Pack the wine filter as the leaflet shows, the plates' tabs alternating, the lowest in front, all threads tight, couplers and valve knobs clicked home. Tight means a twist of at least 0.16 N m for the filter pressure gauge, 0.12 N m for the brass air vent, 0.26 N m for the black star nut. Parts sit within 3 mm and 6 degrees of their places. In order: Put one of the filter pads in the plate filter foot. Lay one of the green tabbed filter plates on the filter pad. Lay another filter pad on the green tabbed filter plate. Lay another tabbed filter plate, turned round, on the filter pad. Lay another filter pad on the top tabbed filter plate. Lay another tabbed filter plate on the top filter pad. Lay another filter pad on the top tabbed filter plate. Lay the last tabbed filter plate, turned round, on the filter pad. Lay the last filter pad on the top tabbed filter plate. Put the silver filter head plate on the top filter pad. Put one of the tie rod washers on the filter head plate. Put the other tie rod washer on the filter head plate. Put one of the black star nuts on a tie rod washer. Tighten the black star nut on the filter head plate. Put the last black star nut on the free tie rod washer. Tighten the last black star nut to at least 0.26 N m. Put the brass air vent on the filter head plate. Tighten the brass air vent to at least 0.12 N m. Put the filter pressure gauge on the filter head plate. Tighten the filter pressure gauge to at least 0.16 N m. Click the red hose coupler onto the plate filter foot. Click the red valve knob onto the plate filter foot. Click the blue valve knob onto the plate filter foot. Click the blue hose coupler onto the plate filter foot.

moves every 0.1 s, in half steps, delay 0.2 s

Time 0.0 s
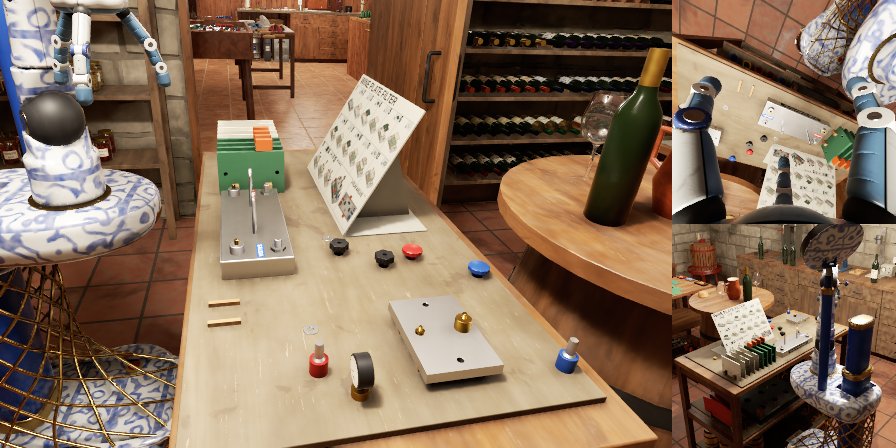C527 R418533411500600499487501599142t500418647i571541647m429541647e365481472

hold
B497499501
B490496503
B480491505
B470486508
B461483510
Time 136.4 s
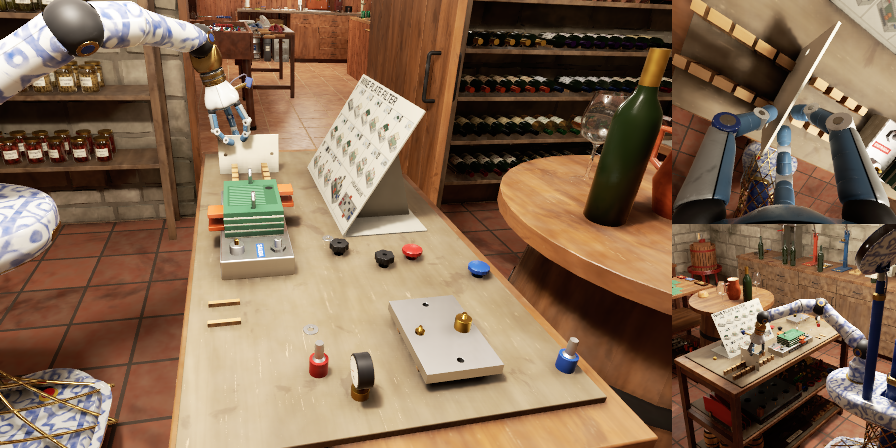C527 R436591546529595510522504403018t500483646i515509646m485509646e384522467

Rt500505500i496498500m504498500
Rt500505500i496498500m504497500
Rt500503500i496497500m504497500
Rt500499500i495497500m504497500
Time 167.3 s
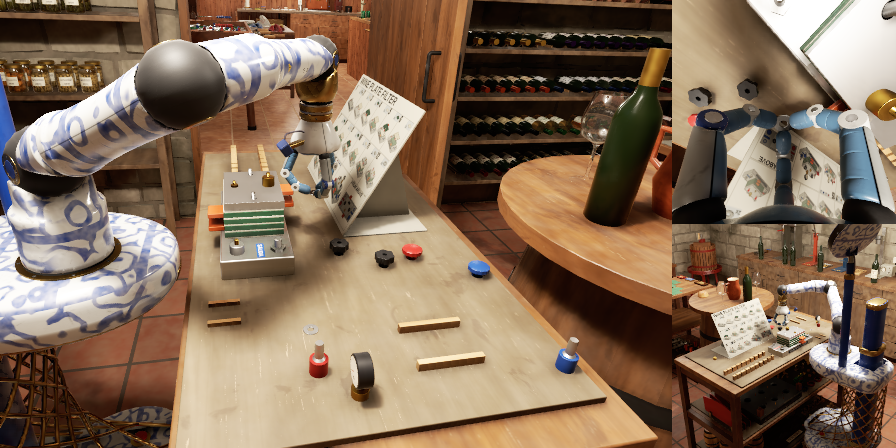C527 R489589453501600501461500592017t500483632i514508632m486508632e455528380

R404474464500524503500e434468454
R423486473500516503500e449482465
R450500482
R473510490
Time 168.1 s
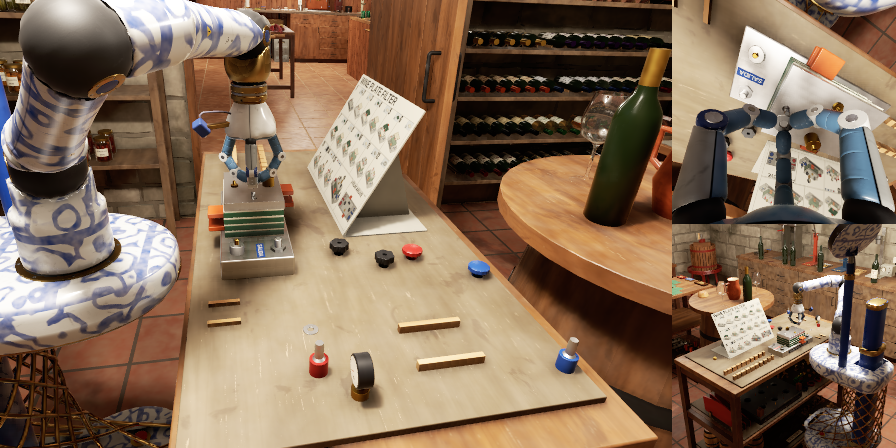C527 R464582443501600500486500599016t500483632i513508632m486508632e435517366

Rt500502499i496497498m505498497
hold
R500502500
R500516503500500497500
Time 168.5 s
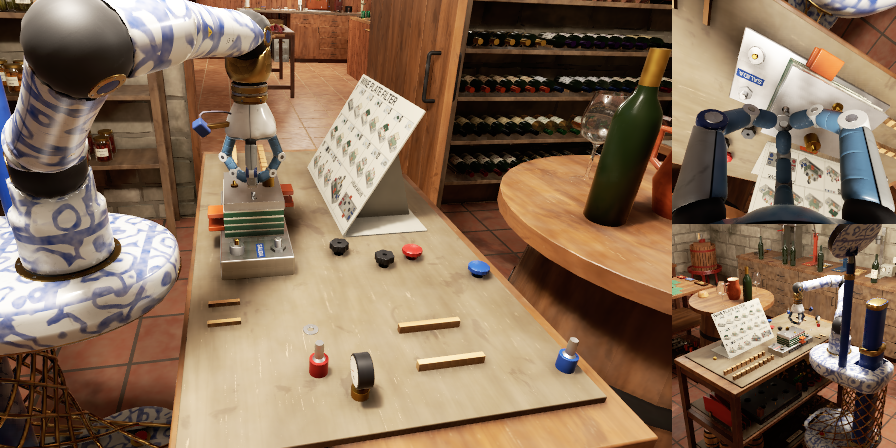C527 R464582443500600500486500599016t500483632i514508632m486508632e436517366

R500528507499498496500
R499528506
R500520503
R500518500502500499500
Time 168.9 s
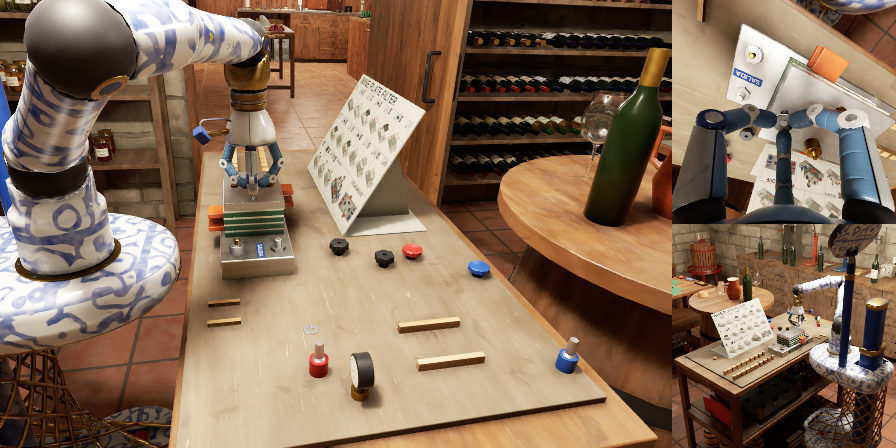C527 R464586444502600500486501599016t500482632i514507633m486508632e436517367

R502518499
R502512499
hold
hold
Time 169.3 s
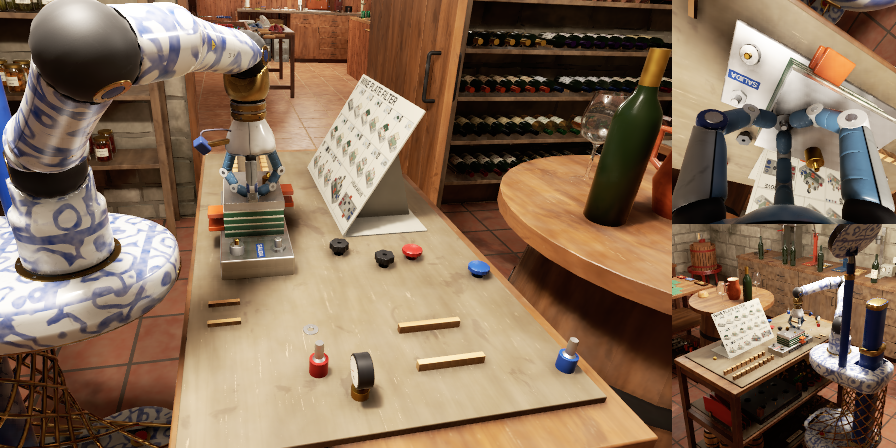C527 R464590444502600500485500599016t500483632i514507633m487508632e437518367

hold
Rt500501499i497499498m502499499
Rt500499500i499500500m501500500
Ri501500500m499501500
Rt500498500i502501500m498501500
R500500500t500497500i502501500m497502500
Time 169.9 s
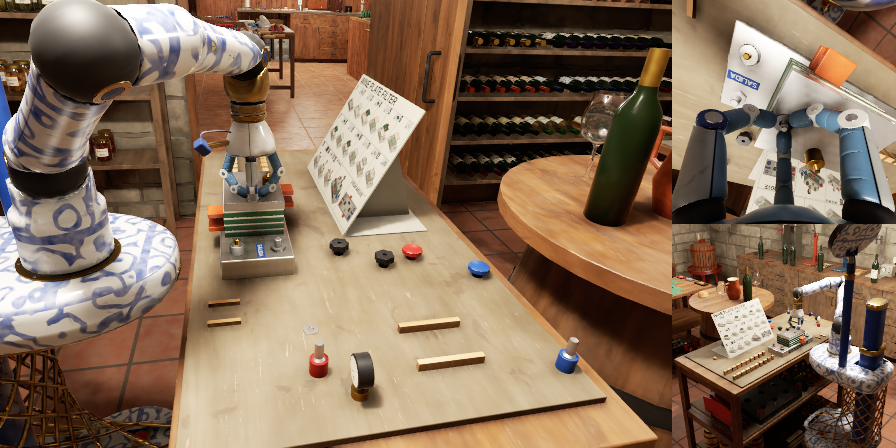C527 R464590444503600500485500599016t500482632i514507633m487508632e437518367

Rt500497500i503502500m497502500
Rt500494500i507505500m493504500
Ri508506500
Rt500497500
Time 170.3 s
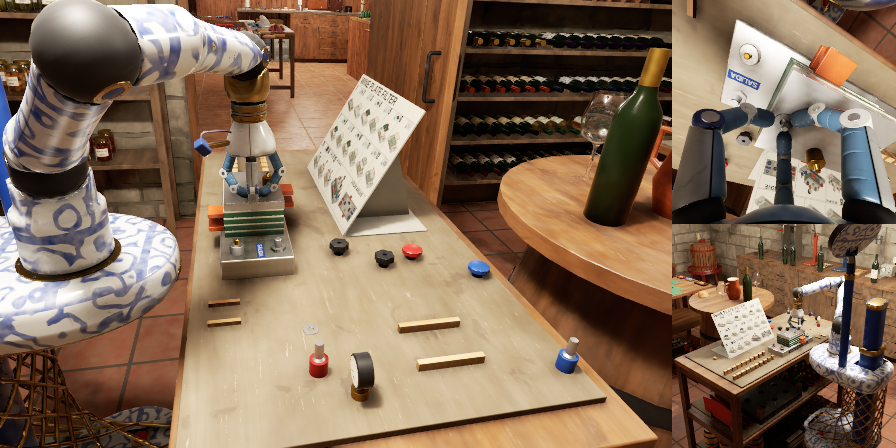C527 R464590444503600500486500599022t500479632i516508633m484509632e437518367

Ri503502500
hold
Ri499500500
R500490500
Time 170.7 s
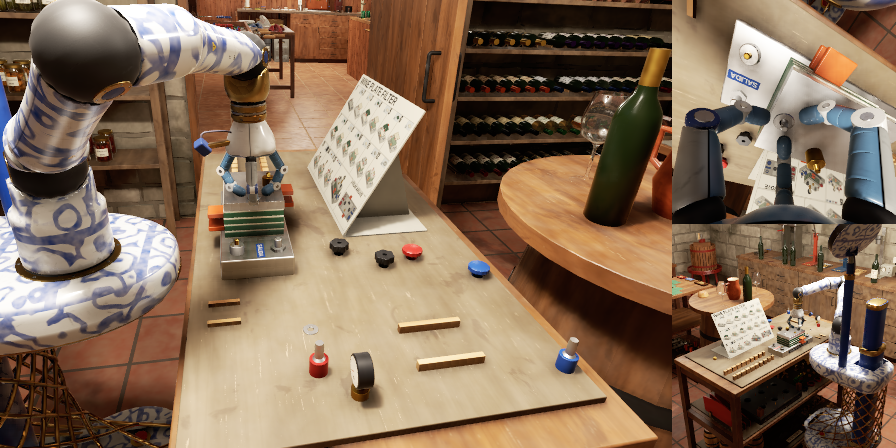C527 R464590444503600500485500599035t500475632i523513632m479513632e437518367

R500472500
R501466492503504500500i499499500
R503476478510512503500
R511490454518528507500e462532441
R522500429526544511500e445550422
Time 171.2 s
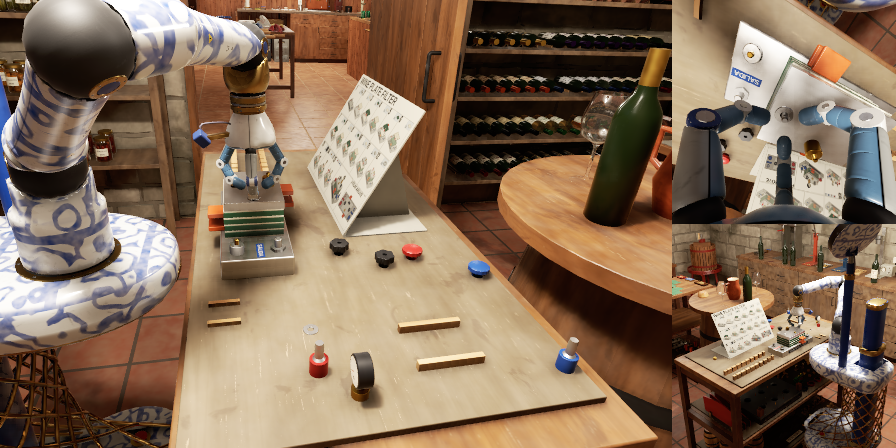C527 R464586444503600501487499599034t500475632i522513632m479513632e435517366

R534512408525558514500e432552421
R543522394520570517500e431542437
R551532390510576520500e444522462
R555538392499576518500e465506483
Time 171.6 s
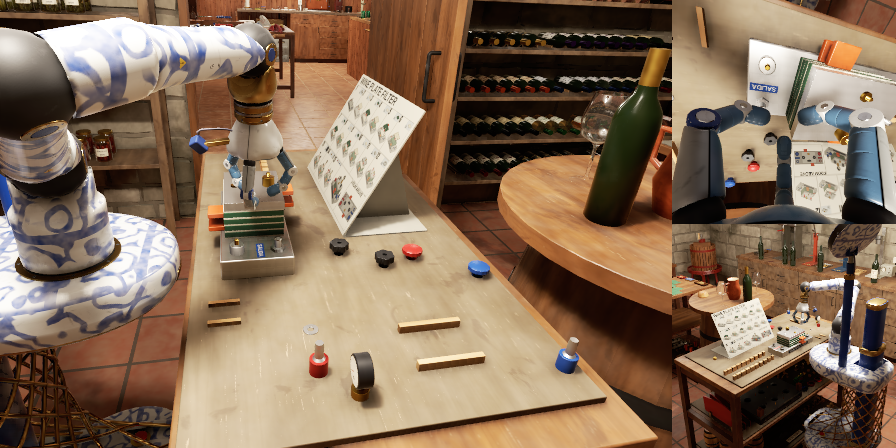C527 R468585430498599517516484597034t500475632i522512632m479513632e425525352

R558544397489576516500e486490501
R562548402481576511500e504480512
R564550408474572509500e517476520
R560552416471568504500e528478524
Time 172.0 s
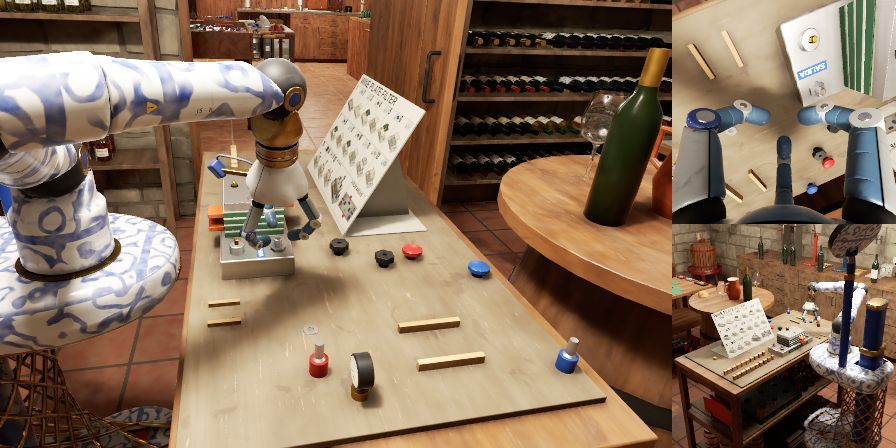C527 R479593408496598521566487574034t500475632i522512632m478513632e417529346

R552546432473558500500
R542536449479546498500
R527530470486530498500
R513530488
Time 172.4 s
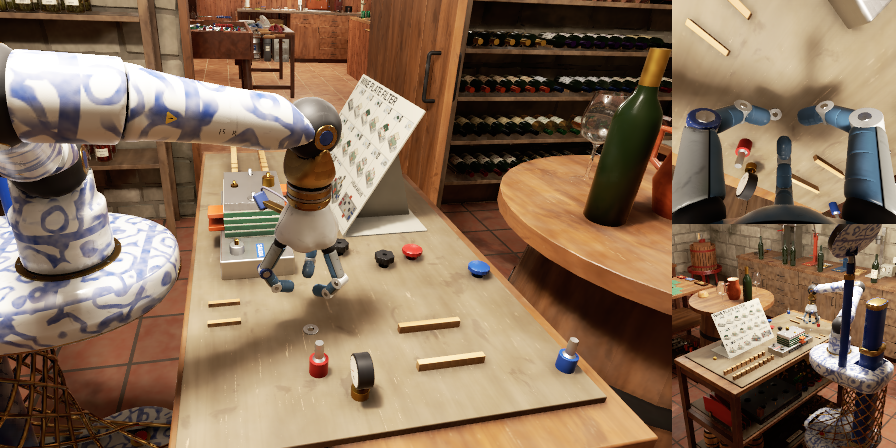C527 R491604390498600506594500535034t500475632i522512632m478513632e421525350

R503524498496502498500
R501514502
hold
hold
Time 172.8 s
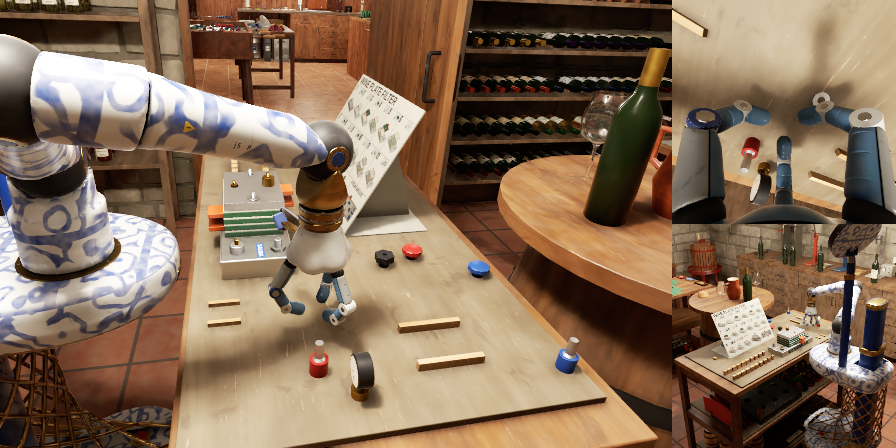C527 R495610386499600501598501522034t500475632i522512632m478513632e425525352

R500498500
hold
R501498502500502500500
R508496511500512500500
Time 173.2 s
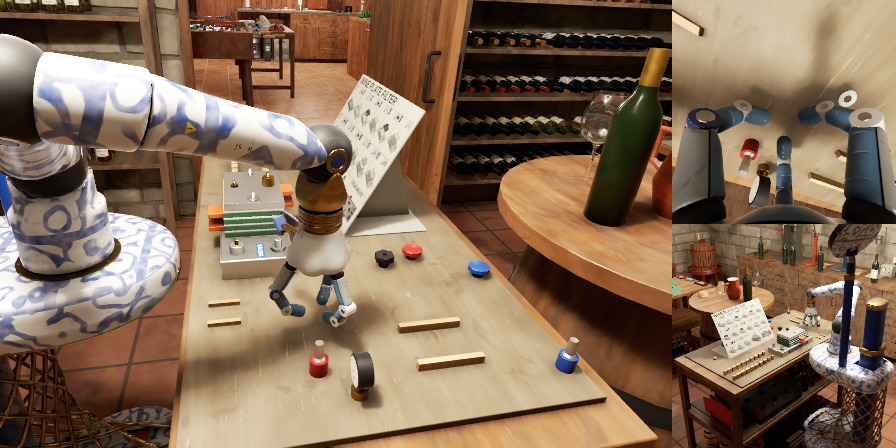C527 R495610386500600500597500522034t500475632i522512632m478513632e425525352

R522494526500524500500e526498515
R541492549498544501500e548498532
R554490567498558501500e563494548
R551488569500558500500e558490552
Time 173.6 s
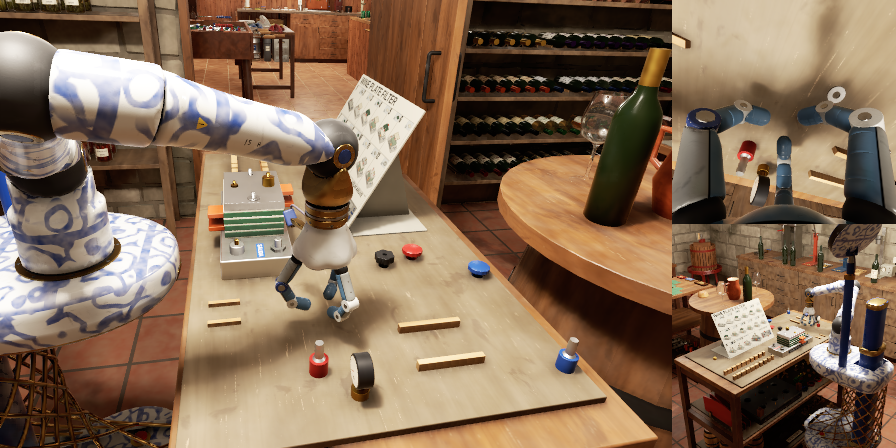C527 R498609390499600500599501510034t500475632i522512632m478513632e427525354

R540486558500548497500e541490542
R522502533500528497500
R510518513
R502518503502502499500
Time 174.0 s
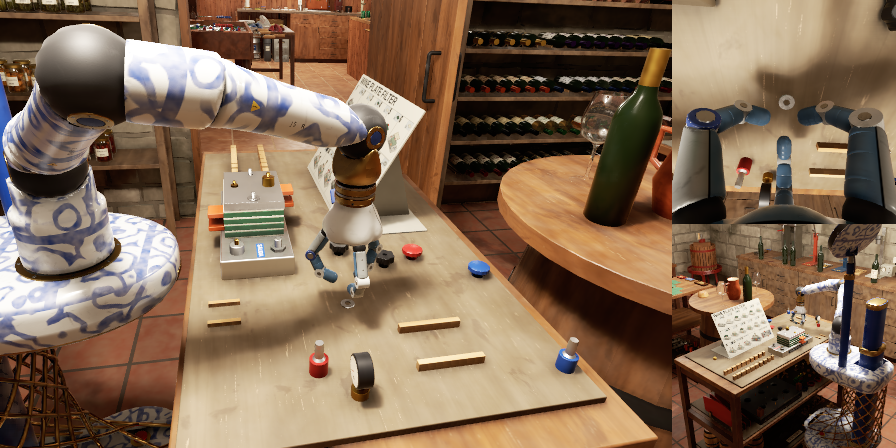C527 R508607403500600500596500472034t500475632i522512632m478513632e439523363

hold
R500500500
hold
R499502498
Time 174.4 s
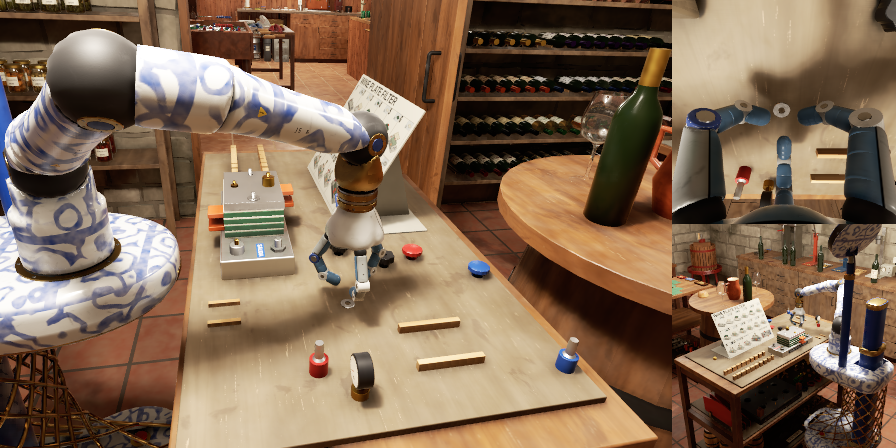C527 R508610403500600501596500470034t500475632i522512632m478513632e441524364

R498516497
R496530495498500501500
R496534498
R497530500
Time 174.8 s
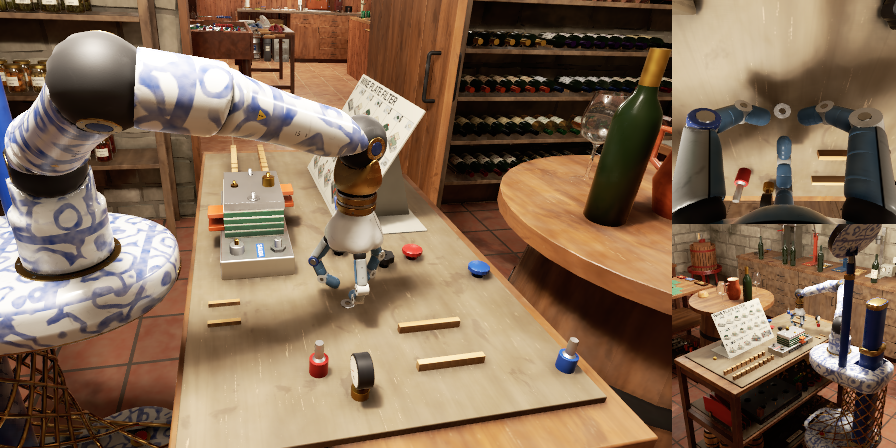C527 R508612403500600500596500470034t500475632i522512632m478513632e441525364

R499524498
R500518500
hold
Rm500500501
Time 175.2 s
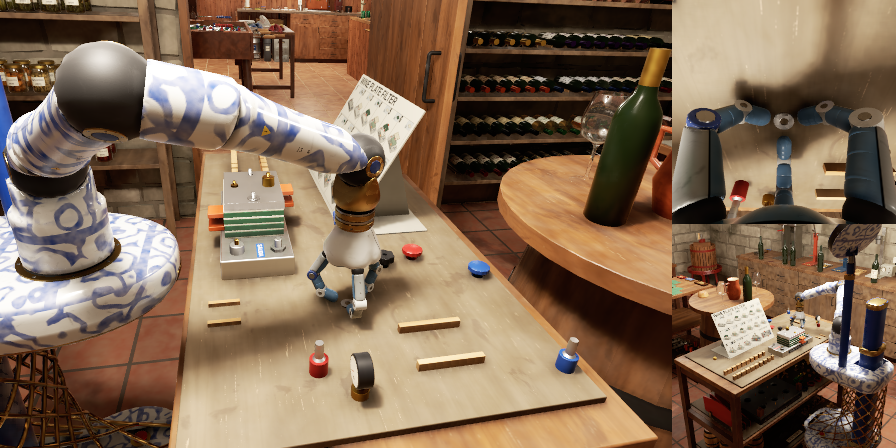C527 R508618403500600500596500470034t500475632i522512632m478513632e442527364

R500504500
Ri500500501
Rt500502501i498499501m502499501
R500502500t500505501i496498501m504498501
Rt500505500
Rt500504500i496498500m504498500
R497502500t500503500i495497500m504498500
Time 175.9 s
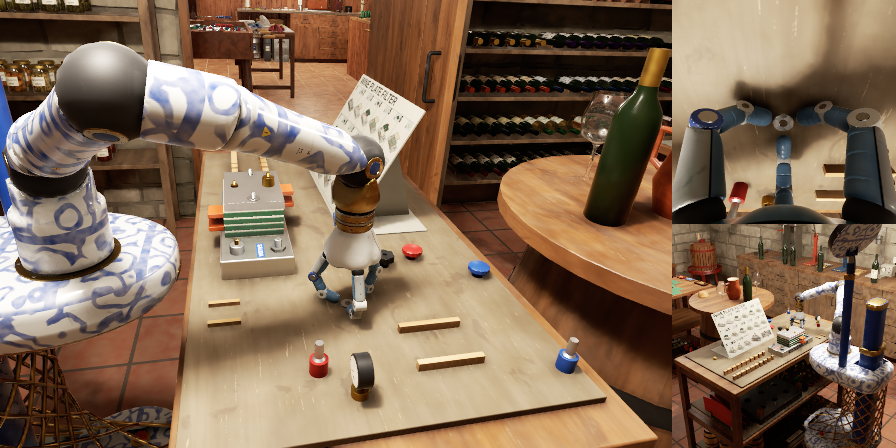C527 R508618403500600500596500470030t500478633i520511633m480512633e443527364

Rt500503500m504498500
Rt500503500i496497500m504498500
Rt500504500i496497500m504497500
Rt500504500i496498500m504497500
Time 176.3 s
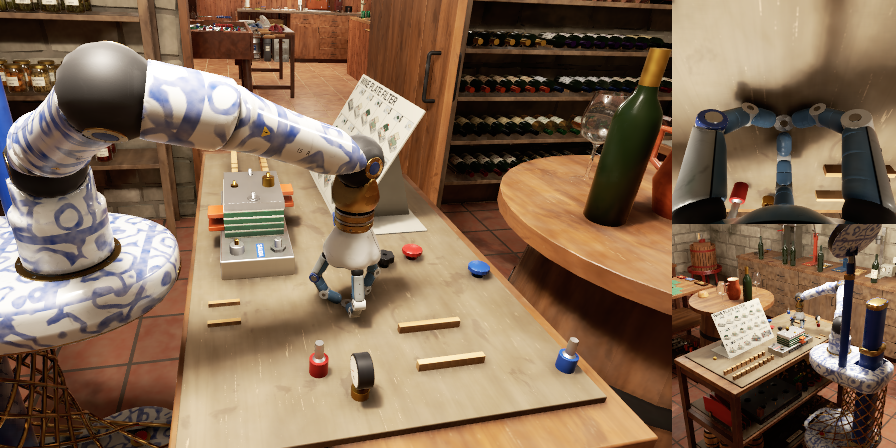C527 R508618403500600500596500471020t500482633i515509633m484510632e442527364

Rt500501500i498499500m502499500
R500502500t500501498i497499498m502498498
Rt500502497i495497496m505497496
hold
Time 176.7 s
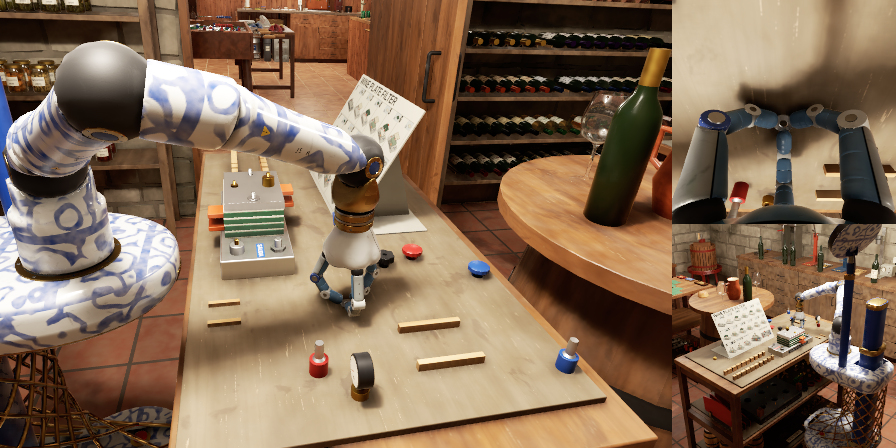C527 R508618403500600500596500471016t500484633i514508633m486508633e442527364

hold
R500500500
Rm504498498
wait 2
R500492500
R500482500
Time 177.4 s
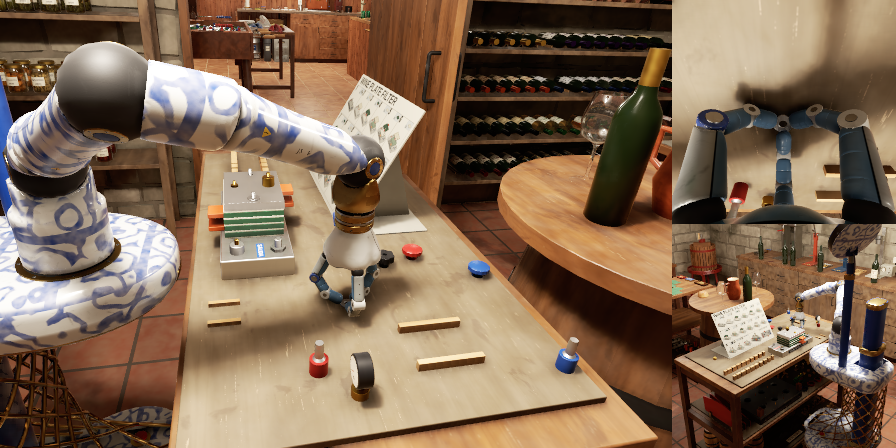C527 R508618403500600500596500471016t500483632i513507632m486508632e442527364

R500474500
R498468504
R490462517
R480456537
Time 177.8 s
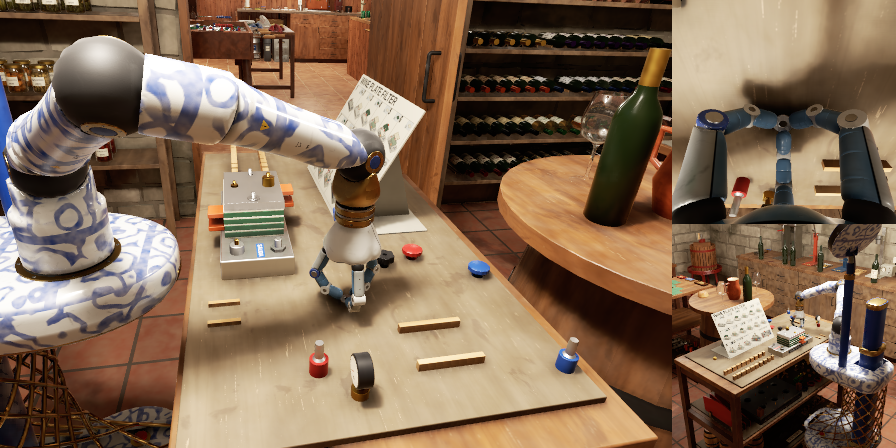C527 R508615403500600500596500470016t500483632i513507632m486508632e442526364

R468446558e487462520
R457436576500500500500e483456525
R449430585e481452531
R443430592e481450539
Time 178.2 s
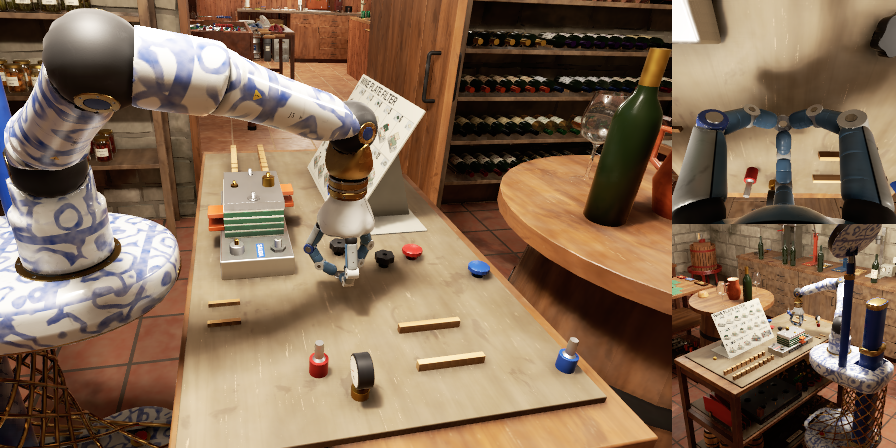C527 R504606410500600500596500470016t500483632i513507632m486508632e439519367

R440434597e482452540
R436438599e485456543
R434442599e486460545
R430448601e487462550
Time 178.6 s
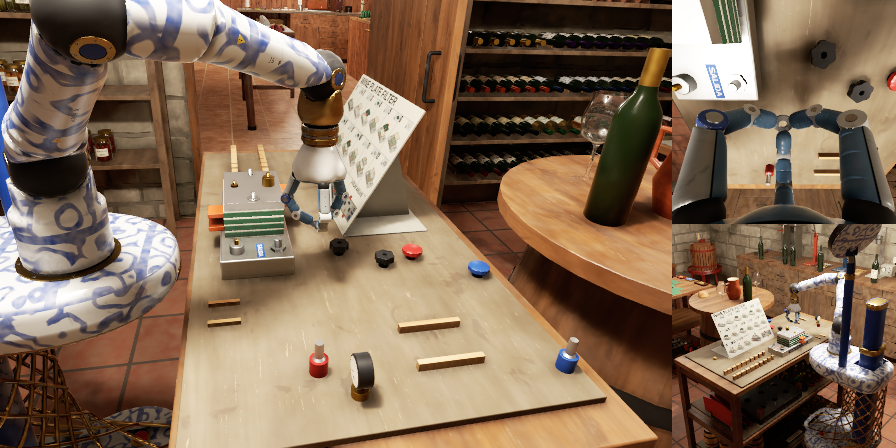C527 R492592428501600499595499470016t500483632i513507632m486508632e435508375

R426458602e490466550
R422466603e492470553
R419478599e496474555
R421488595e497478557
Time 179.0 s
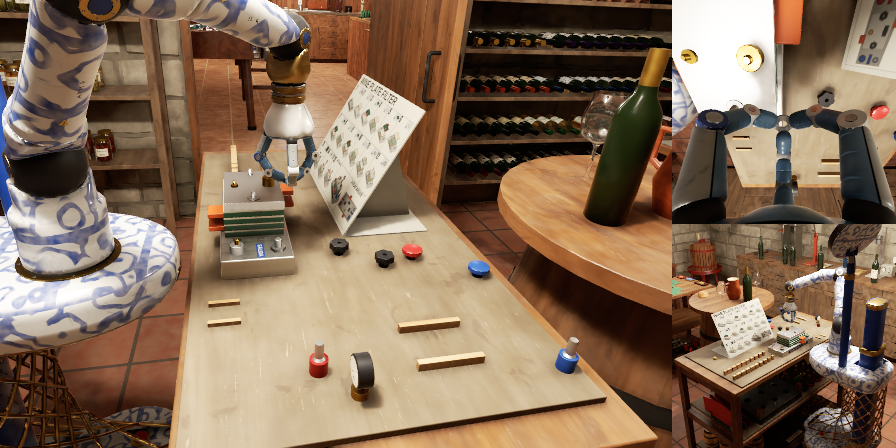C527 R478581449501600499595499470016t500483632i513507632m486508632e431500385

R431500581501500502500e500484550
R444510562e501488542
R463518537e505496526
R480520520
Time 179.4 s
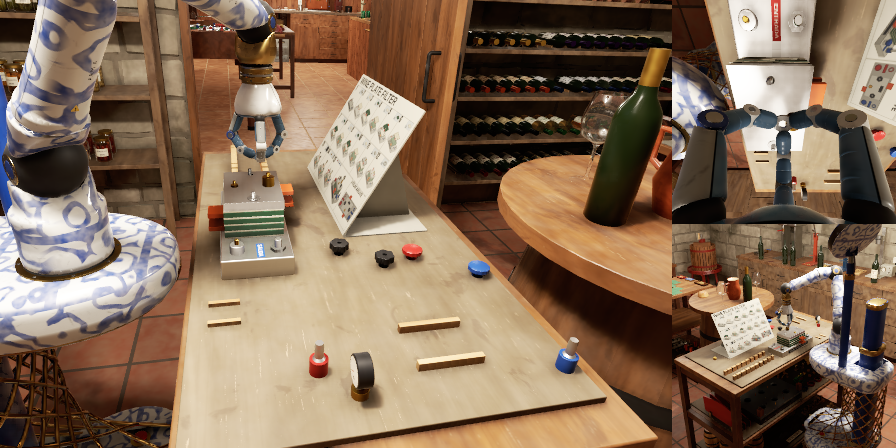C527 R462579468501600499595499470016t500483632i513507632m486508632e430495397

R493514508
hold
hold
hold
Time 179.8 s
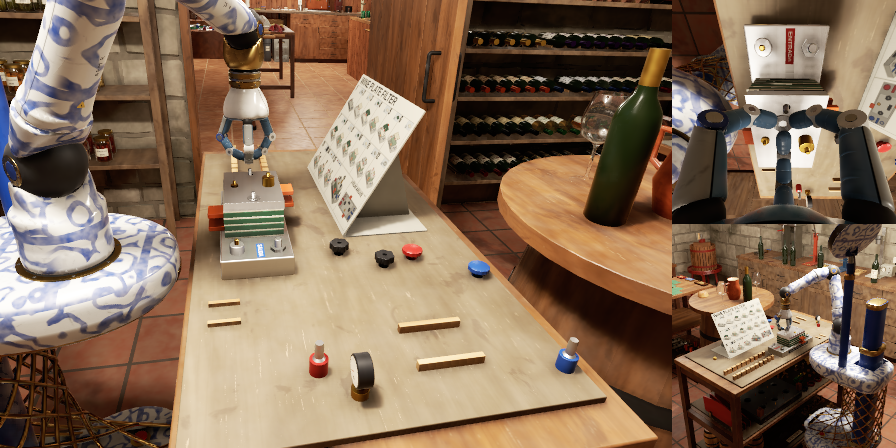C527 R457582474501600499595499470016t500483632i513507632m486508632e431494401

R504514502496498498500
R505526504492496496500
R504526505
R501520502
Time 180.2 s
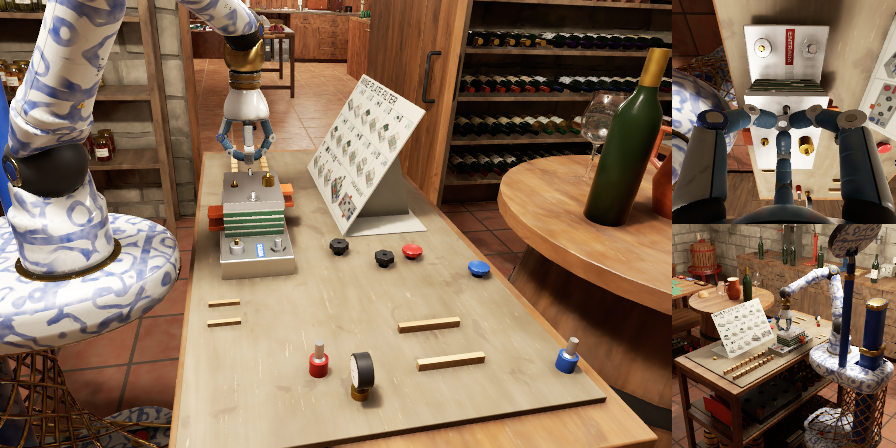C527 R457583474501600499596499471016t500483632i513507632m486508632e431494402

R502518499
R500518500
hold
R500504500
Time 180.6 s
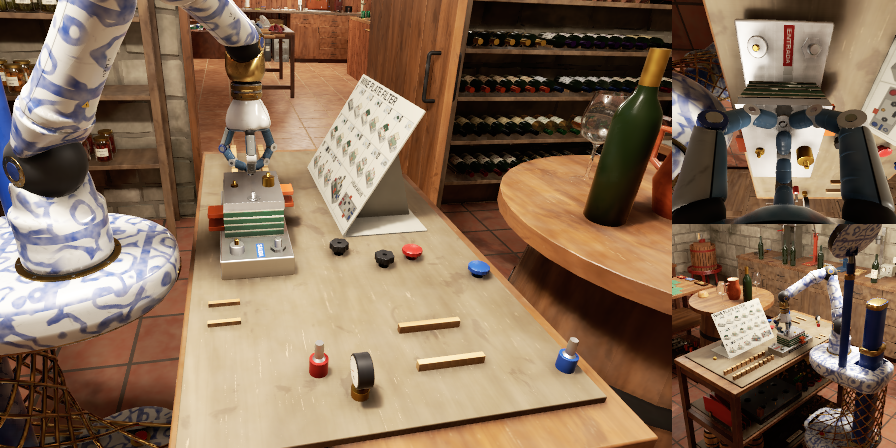C527 R458588474502600496596497472016t500483632i513507632m486508632e433495405

hold
hold
Rt500502499i497498498
Rt500501499i499499499m501499499
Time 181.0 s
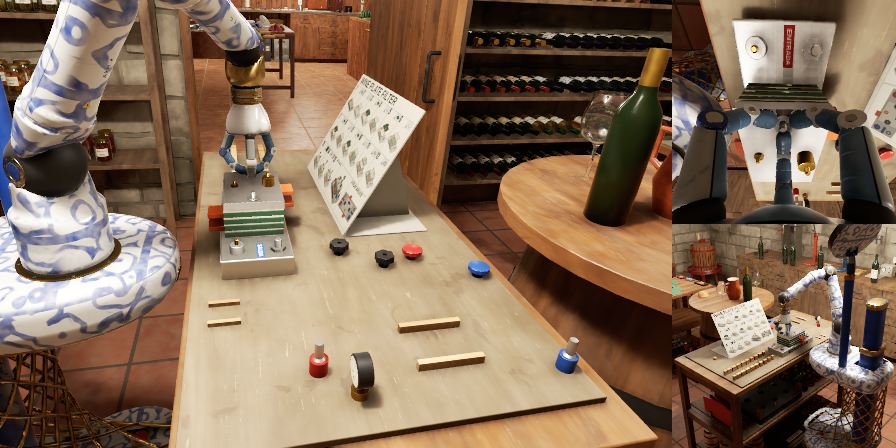C527 R458590474502600496596497472016t500483632i513507632m486508632e434495405

Rt500499500i501500500m499500500
Rt500498500i501501500m499501500
Rt500498500i502501500m498501500
Rt500497500i504503500m497502500
Rt500494500i507505500m494504500
hold
